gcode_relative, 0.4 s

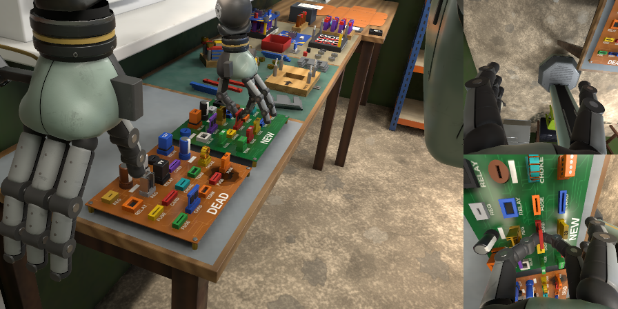R 464 -355 42, -15 1 -99, -99 2 15, 0, tips 0 -9 143, 23 78 145, 0 7 146, -23 78 145. L 399 269 216, 0 0 -100, 0 -100 0, 126, tips 0 76 145, 23 -74 147, 0 -74 147, -23 -74 147. Base. Camera 179 535 471, 27 -82 -51, -93 -36 8

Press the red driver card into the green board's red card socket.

T1 G91 G1 X0.5 Y0.0 Z-10.3
